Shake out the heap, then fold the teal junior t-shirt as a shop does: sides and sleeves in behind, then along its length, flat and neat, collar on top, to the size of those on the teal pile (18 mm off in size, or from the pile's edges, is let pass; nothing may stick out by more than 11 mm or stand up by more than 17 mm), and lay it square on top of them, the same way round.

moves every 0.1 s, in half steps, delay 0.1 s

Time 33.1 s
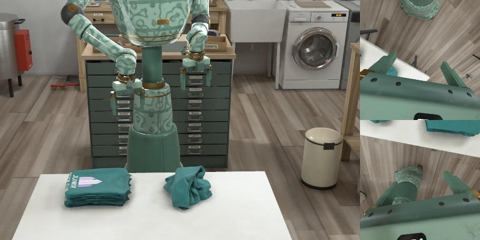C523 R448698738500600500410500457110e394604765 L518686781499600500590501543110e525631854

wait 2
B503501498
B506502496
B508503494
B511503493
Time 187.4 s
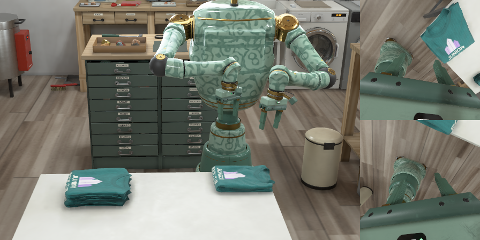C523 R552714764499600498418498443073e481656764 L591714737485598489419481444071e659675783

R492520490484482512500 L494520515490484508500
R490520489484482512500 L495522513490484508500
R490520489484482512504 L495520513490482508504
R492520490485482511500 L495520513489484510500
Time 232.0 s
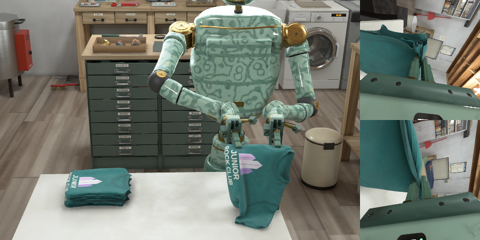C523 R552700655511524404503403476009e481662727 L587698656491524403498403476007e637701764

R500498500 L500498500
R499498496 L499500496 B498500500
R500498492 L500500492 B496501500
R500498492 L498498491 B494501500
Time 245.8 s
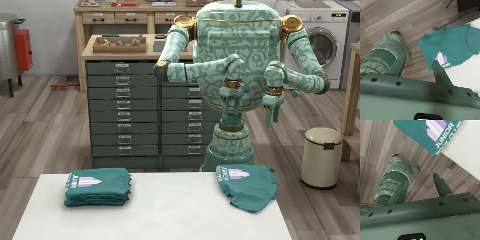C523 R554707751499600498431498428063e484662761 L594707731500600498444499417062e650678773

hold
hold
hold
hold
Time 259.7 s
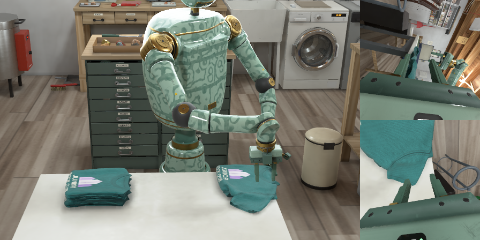C523 R578734661505600500600495501048e506676678 L600752720502502400500400498047e601695823

L494494500
L494492500
L496492501
L496490501
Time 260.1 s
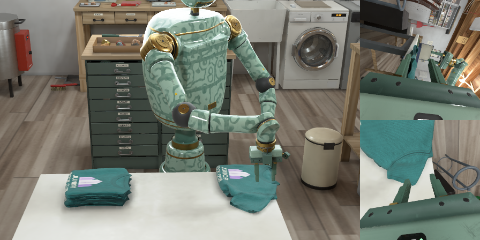C523 R578734661505600500600495501048e506676678 L599751720502502400500400498043e601695824

L496490499
L498490499498502499497
L500490500
L499490502500500500500
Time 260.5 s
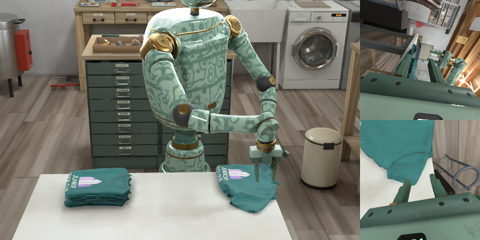C523 R578734661505600500600495501048e506676678 L598749720501501400500400499040e602694825

hold
hold
hold
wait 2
R500520500499498502500 L496500501500500500497
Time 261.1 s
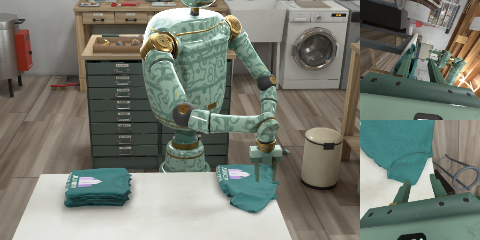C523 R578734661505600500600495501048e506676678 L598748720502502400500400498040e603694825

R502540499500498506500 L493498502
R502546499500500506500 L493498504
R503542497499500504500 L492500506
R501540498499500504500 L490500506
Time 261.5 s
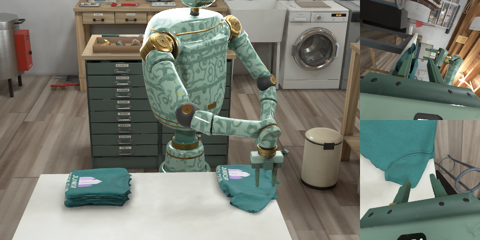C523 R579741661502600501600498502048e510677682 L597748721502502400500400498037e602694826

R501536498499500504500 L490498506500500500496
R502534499499500504500 L490500508
R501532498 L490502508
R500528500 L489500510
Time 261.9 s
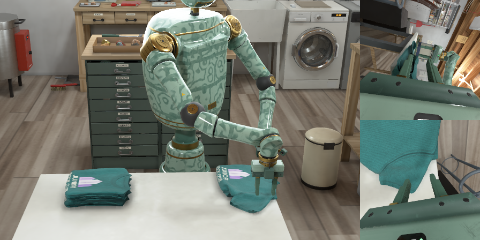C523 R579749660499600500600501502048e514678684 L596748722502502400500400498033e602695827

R500524500 L489500510500500500497
R500522500 L487502509
R500520500 L489502510
R500520500 L492500508
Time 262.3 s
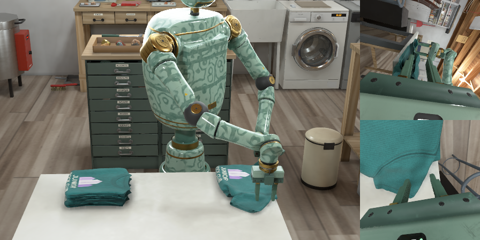C523 R579755660499600500600501502048e517678687 L593748724502502400500400498030e601695830

R499516502 L493500504
R498514499
R500512500 L498500499500500500497
R500506500499500502500
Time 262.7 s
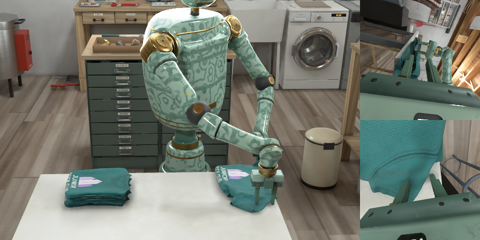C523 R579758660499600500600501502047e518678688 L592749725502502400500400498030e601696830

L500500500
hold
hold
hold
hold
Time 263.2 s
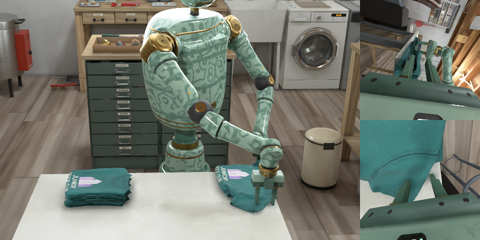C523 R579758660497600500600503502048e520678689 L592749725502502400500400498027e601696830

L499500498
R498506501501500498493 L497500497
R496506501 L495500497
R494506500501502498492 L495500497500500500495
R492508500 L495502497
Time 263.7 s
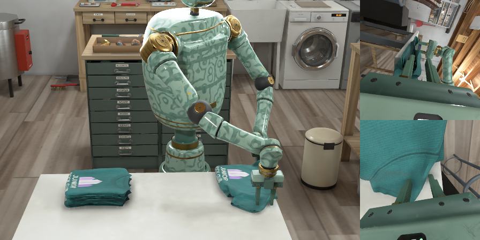C523 R579758660497600500600503502035e519678689 L591749725502502400500400498027e601696830

R492508500501500498490 L496504499500500500496
R489508501 L496504499
R491508502501500498495 L498504499500500500494
R489508501 L498506499
